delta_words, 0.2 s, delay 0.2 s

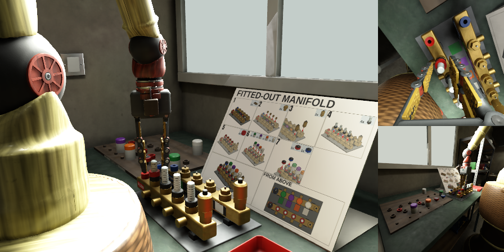R -94 256 721, 0 100 0, 99 0 14, 37. Base. Camera 1215, -1 22 97, 100 3 0

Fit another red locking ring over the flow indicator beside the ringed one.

R left 8 up 51 away 48 open 3 B500500500
